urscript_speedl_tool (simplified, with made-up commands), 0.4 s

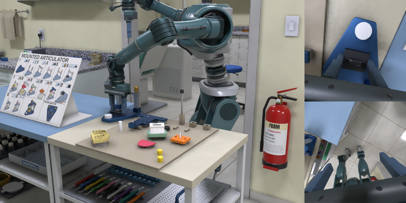R -122 141 1827, 0 100 0, -8 0 100, 110. L -157 437 1462, 0 100 1, -82 0 58, 53. Base. Camera 1332, 0 26 96, 100 2 0

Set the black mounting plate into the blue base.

right: speedl(in_tool([0.000, 0.000, 0.000, 0.00, 0.00, 0.00]), a=5)
right: rq_move(0)
left: speedl(in_tool([0.000, 0.000, 0.005, 0.00, 0.00, -0.01]), a=5)
left: rq_move(155)
set_base([0.000, 0.000, 0.000])
